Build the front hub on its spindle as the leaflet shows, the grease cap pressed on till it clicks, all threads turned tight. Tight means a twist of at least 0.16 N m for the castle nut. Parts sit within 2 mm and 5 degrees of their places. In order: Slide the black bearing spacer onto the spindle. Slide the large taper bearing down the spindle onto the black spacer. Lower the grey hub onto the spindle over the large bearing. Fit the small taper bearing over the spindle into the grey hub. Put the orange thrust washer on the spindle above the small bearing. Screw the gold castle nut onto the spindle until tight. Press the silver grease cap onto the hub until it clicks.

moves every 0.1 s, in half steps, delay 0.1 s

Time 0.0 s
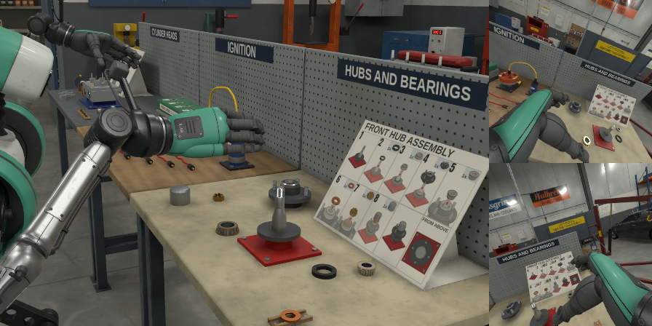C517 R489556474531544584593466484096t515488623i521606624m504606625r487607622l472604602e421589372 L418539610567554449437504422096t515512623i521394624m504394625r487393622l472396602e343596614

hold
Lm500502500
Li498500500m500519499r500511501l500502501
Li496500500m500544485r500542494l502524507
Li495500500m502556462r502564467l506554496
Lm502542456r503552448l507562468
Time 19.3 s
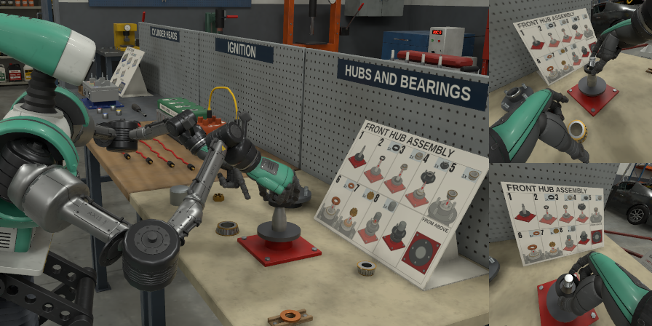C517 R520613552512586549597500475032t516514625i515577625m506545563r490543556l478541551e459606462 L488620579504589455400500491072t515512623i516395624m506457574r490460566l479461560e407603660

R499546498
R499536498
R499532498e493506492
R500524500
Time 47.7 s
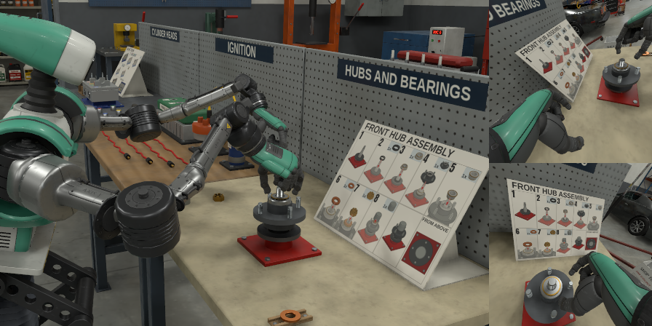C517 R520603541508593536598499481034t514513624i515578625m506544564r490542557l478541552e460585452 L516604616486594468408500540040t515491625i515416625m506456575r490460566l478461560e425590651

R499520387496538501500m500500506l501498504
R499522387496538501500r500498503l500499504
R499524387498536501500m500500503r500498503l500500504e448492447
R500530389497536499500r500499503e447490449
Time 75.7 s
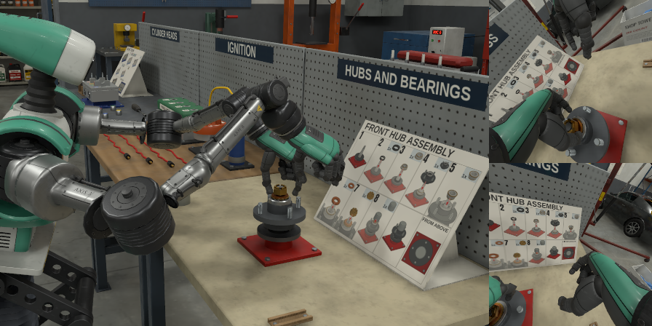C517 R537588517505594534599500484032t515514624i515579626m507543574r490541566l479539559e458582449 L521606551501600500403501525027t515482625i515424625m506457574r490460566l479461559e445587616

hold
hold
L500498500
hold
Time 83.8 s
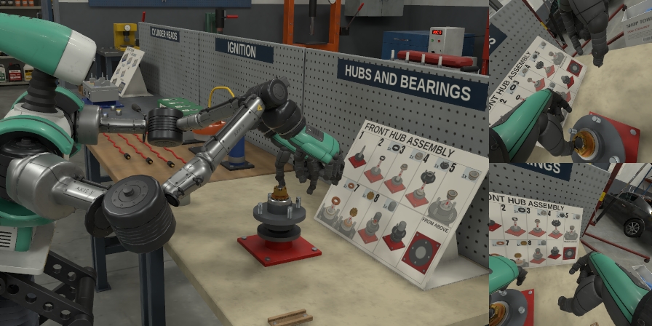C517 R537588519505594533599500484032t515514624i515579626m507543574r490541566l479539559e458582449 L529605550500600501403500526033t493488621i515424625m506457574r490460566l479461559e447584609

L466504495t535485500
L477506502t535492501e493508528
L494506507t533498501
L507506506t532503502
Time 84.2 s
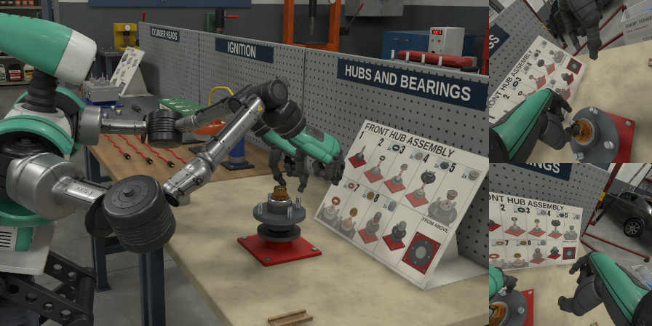C517 R537588518505594533599501484032t515514624i515579626m507543574r490541566l479539559e458582449 L525604553501600501403501526011t502466620i515424625m506457574r490460566l479461559e446586615

L520508497t529507501
L529508485t526509501
L529506468t522509500
L520506456t520508500
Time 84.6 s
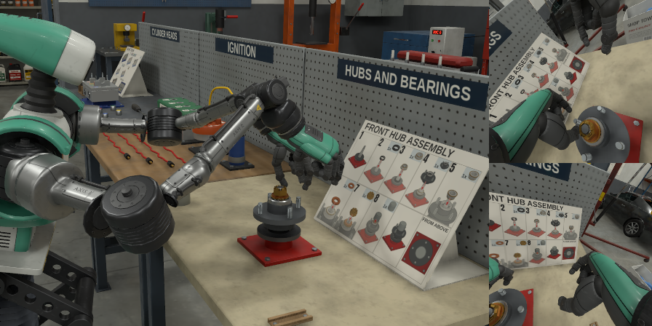C517 R537588518505594533599500484032t515514624i515579626m507543574r490541566l479539559e458582449 L529605556500600501403500526017t517472623i515424625m506457574r490460566l479461559e446584615

L504502447t519507500
L487500443t519507500
L469500445t521506500
L456500450t524507500
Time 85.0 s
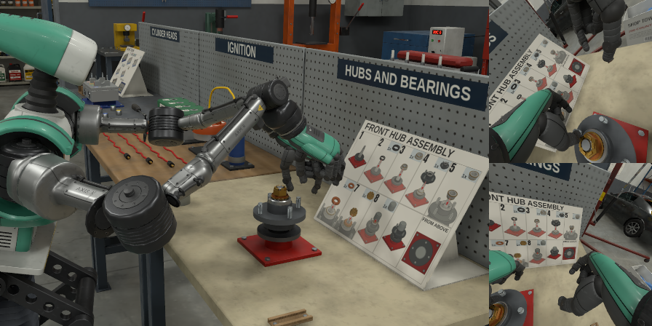C517 R537588518505594533599501484032t515514624i515579626m507543574r490541566l479539559e458582449 L533605552500600501403500526023t512479624i515424625m506457574r490460566l479461559e447583609

L448500464
L444500476t531515501
L452502496t527523502
L481500530t496508501
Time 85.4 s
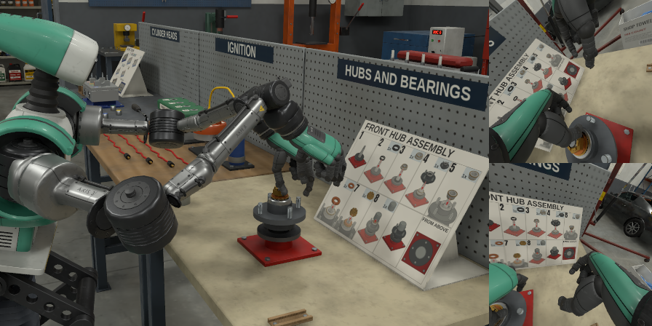C517 R538589517505594533599501484032t515514624i515579626m507543574r490541566l479539559e458582449 L526605546500600500404500527024t530479624i515424625m506457574r490460566l479461559e447585611

L506502540t482498501
L521502535t481495500
L530500517t488496500
L538498505t491492499
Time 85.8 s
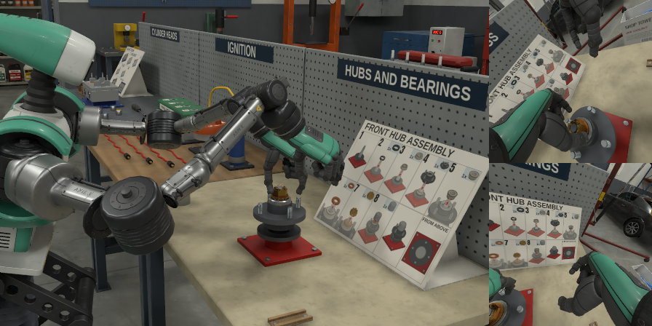C517 R537588518505594533599500484032t515514624i515579626m507543574r490541566l479539559e458582449 L525606553500600500403500526034t524490625i515424625m506457574r490460566l479461559e446587616

L538498488t492487499
L535498479t492479499
L523498470t492471499
L514498463t495464498e506484475
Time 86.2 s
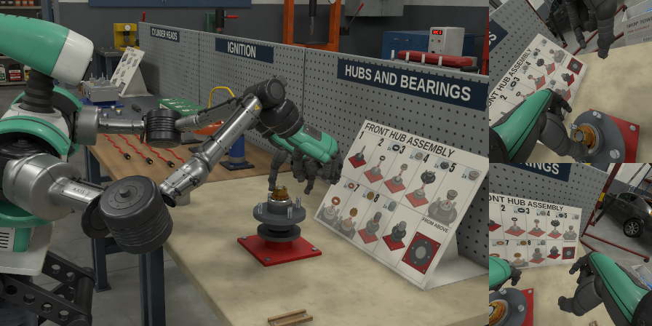C517 R536588518505594533599500484032t515514624i515579626m507543574r490541566l479539559e458582449 L529606552499600500403499525050t516506624i515424625m506457574r490460566l479461559e447585611

L499498464t499458497
L487498471t505454496
L479498482t511452495
L474498493t514454494
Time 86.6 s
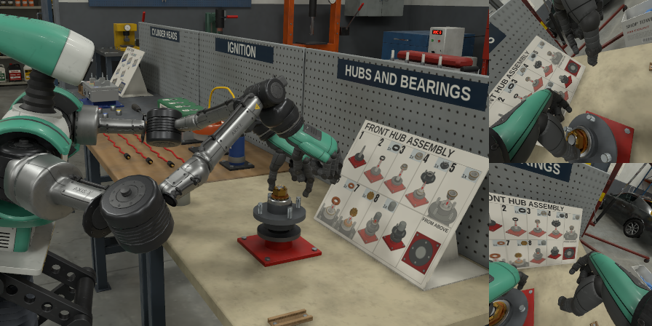C517 R536588518505594533599500484032t515514624i515579626m507543574r490541566l479539559e458582449 L527606548500600500403500525046t501502622i515424625m506457574r490460566l479461559e447584610

L474496512t516457494
L478496521t516462493
L489498517t515469493
Lt513476493
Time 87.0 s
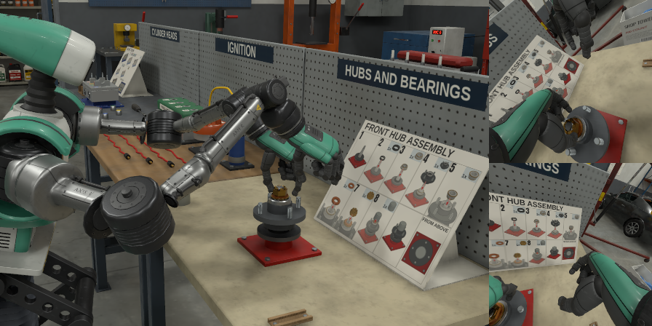C517 R537588518505594533599500484032t515514624i515579626m507543574r490541566l479539559e458582449 L521606551500600500403500525021t509477623i515424625m506457574r490460566l479461559e446587617

L505496496t511481494
Lt510484495
Lt505491499i500502500
Lt500501501i500504500
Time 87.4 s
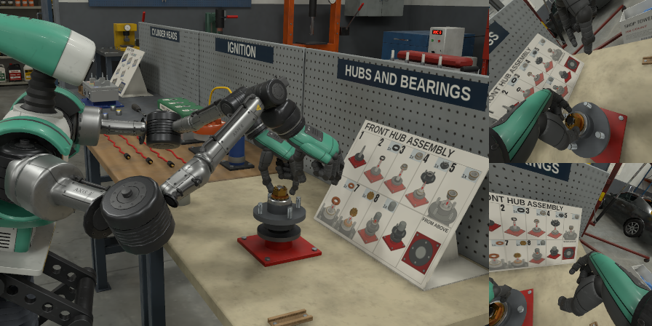C517 R537588518505594533599500484032t515514624i515579626m507543574r490541566l479539559e458582449 L520606552500600500403500525017t516472623i515424625m506457574r490460566l479461559e445588618

L505496490t499503501i500504500
Lt499502501i500504501
L500498496500502500500i500504500
Lt501499500i500505500
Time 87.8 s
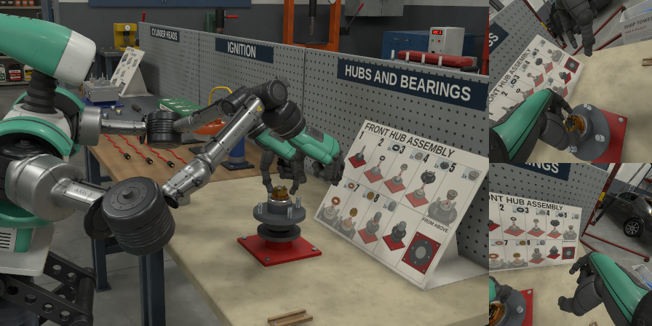C517 R537588517505594533599500484032t515514624i515579626m507543574r490541566l479539559e458582449 L521606551500600500403500525021t514478624i515427625m506457574r490460566l479461559e445587618

Lt501499500i500506500
Li500505500
Li500505500
Li500506500
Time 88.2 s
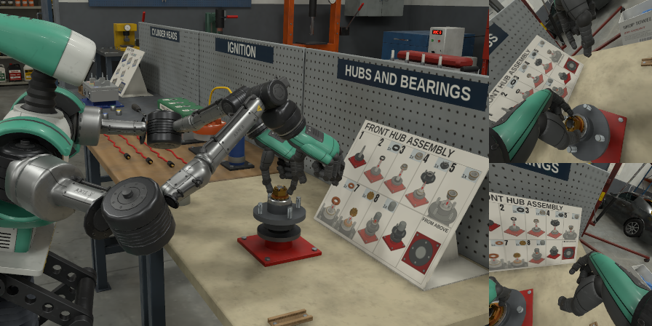C517 R537588517505594533599500484032t515514624i515579626m507543574r490541566l479539559e458582449 L521606551500600500403500526018t515478625i515433626m506457574r490460566l479461559e445587618

Li500506500
L500500500t500498500i500502500
Lt502481495i503517494m500500499r500499499l500500499
Lt504465488i506532485m500500497r500500497l500500497
Lt506454479i509541475l501500497
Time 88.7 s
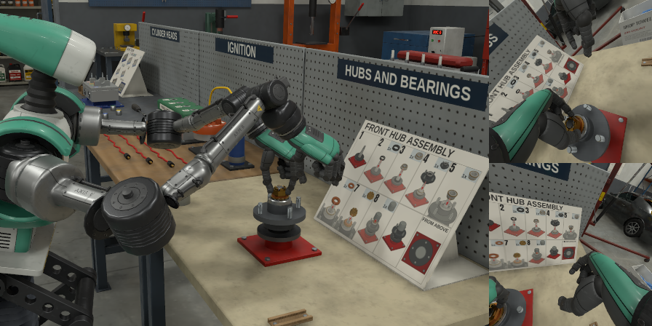C517 R537588517505594533599500484032t515514624i515579626m507543574r490541566l479539559e458582449 L521606551500600500403500526015t515477624i516437626m506457573r490460565l479461559e445587618

Lm500500497r500500497
L497500499t506454479i509541475m500500497r500500497l501499497
Lm500500497
L500500500t506455479i509542475m500500497r500500497
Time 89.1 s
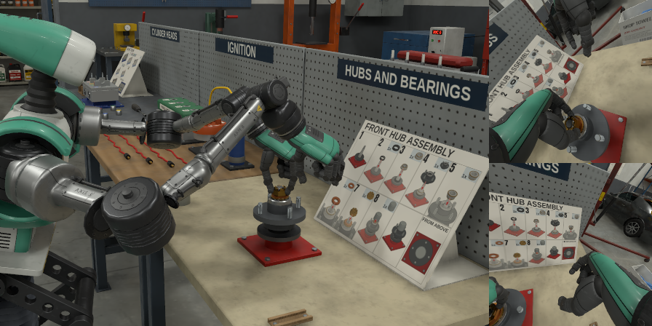C517 R537588518505594533599500484032t515514624i515579626m507543574r490541566l479539559e458582449 L521606551500600500403500526013t514475624i515437625m506457569r490460561l479460555e445587618

Lt506456479m500500497r500500497l500500498
hold
L500500500500508500500m500500497r500499498l500500498
L500500500500522500500
L500500500500534500500
